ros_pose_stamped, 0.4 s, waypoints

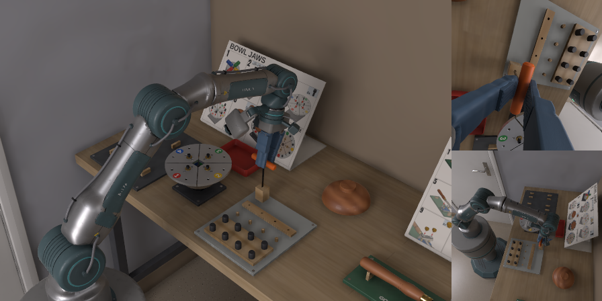R 431 -447 143, -18 15 -97, -74 64 23, 16. Base. Camera -977 -443 1202, 81 6 -59, 6 -100 -1
pose: {position: {x: 0.4305, y: -0.4472, z: 0.1426}, orientation: {x: 0.413, y: -0.903, z: -0.107, w: 0.050}}
gripper: {position: 0.0160}
base: {forward: 0.0000, left: 0.0000, turn_left: 0.000}

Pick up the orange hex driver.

pose: {position: {x: 0.4359, y: -0.3988, z: 0.1803}, orientation: {x: 0.606, y: -0.786, z: -0.093, w: 0.076}}
gripper: {position: 0.0000}
base: {forward: 0.0002, left: 0.0000, turn_left: 0.000}
